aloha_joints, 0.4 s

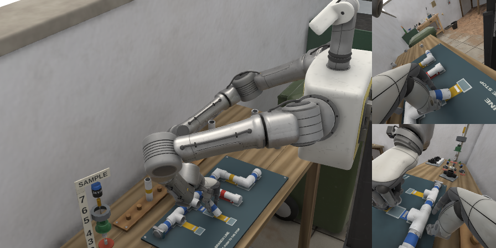R joints 60 18 -78 68 107 -49 -32, 551 84 44, -41 5 -91, 14 99 0, 17, tips 15 27 134, 17 73 135, 7 47 80, -11 44 71. L joints 73 46 -127 102 -20 9 75, 420 99 49, -7 1 -100, 14 99 0, 13, tips 15 -29 134, 16 -67 135, 7 -48 69, -11 -46 62. Torso joints 923. Base. Camera -135 1336 1245, 40 -75 -52, -89 -45 -4
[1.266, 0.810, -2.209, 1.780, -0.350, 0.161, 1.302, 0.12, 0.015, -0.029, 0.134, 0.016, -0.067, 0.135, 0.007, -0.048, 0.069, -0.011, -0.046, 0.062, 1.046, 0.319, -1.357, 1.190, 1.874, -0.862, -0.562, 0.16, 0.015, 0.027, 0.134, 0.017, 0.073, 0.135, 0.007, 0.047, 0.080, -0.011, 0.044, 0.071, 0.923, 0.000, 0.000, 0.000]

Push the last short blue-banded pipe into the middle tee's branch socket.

[1.242, 0.737, -2.179, 1.587, -0.306, 0.361, 1.341, 0.00, 0.016, -0.042, 0.131, 0.019, -0.054, 0.131, 0.007, -0.048, 0.068, -0.011, -0.046, 0.061, 1.025, 0.306, -1.359, 1.172, 1.860, -0.849, -0.579, 0.16, 0.014, 0.028, 0.134, 0.016, 0.072, 0.135, 0.007, 0.047, 0.080, -0.011, 0.044, 0.071, 0.923, 0.000, 0.000, 0.000]
